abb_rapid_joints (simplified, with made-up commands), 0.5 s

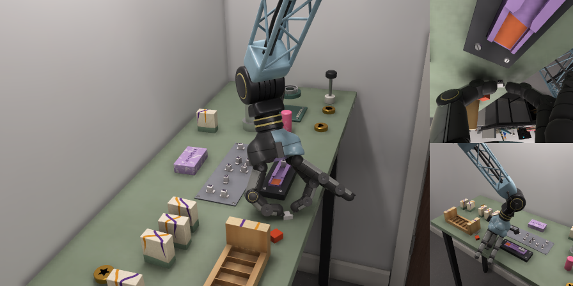R joints 0 48 -33 111 45 63 103, 554 -157 11, -21 41 -88, -96 -27 11, 15, tips 0 -20 158, 30 125 157, 0 18 160, -30 125 157. Torso joints 520. Camera 563 624 606, 15 -87 -48, -99 -13 -7
MoveAbsJ [0.2,48.3,-33.3,110.6,44.9,62.9,102.7], v10, fine, tool0;
g_MoveTo 15.0;
Set_thumb [0.0,-20.3,157.7];
Set_index [30.3,124.9,156.9];
Set_middle [0.0,18.0,160.1];
Set_ring [-30.3,124.8,156.9];
Set_torso [519.9];

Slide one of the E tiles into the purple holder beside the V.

MoveAbsJ [0.3,48.3,-33.3,110.6,45.0,62.8,102.6], v10, fine, tool0;
g_MoveTo 5.3;
Set_thumb [0.0,-15.3,157.7];
Set_index [30.3,125.4,157.3];
Set_middle [0.0,13.6,160.1];
Set_ring [-30.3,125.5,157.2];
